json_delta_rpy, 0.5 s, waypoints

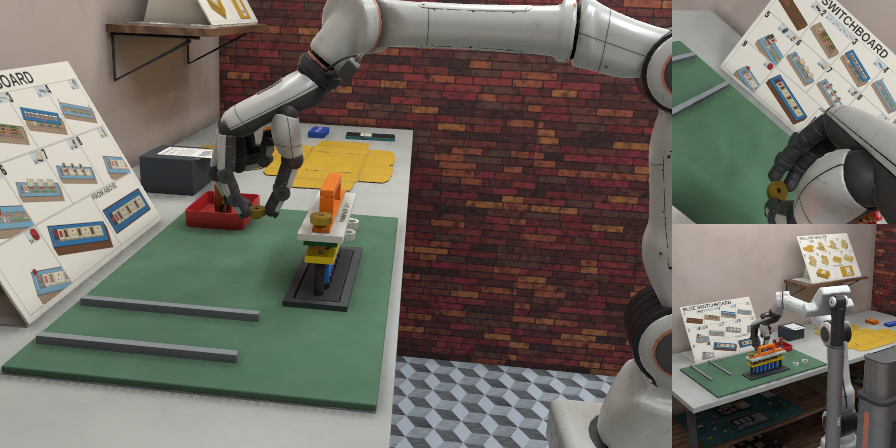R 652 -27 95, 1 0 -100, 99 13 1, 18, tips 21 45 176, 34 85 178, 8 85 177, -14 57 87, -30 57 79. Base. Camera 439 895 368, 10 -95 -30, -99 -12 4

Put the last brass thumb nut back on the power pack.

{"arm": {"position": {"x": -35.6, "y": -11.0, "z": 85.8}, "rotation": {"roll": 0.3, "pitch": 0.3, "yaw": 17.4}, "grip": 0.02, "thumb": {"thumb_x": 0.9, "thumb_y": 6.7, "thumb_z": -2.0}, "index": {"index_x": -1.0, "index_y": -4.0, "index_z": -1.1}, "middle": {"middle_x": 0.0, "middle_y": -4.0, "middle_z": -1.0}, "ring": {"ring_x": -0.8, "ring_y": 1.5, "ring_z": -6.4}, "little": {"little_x": -0.5, "little_y": 2.0, "little_z": -6.0}}}
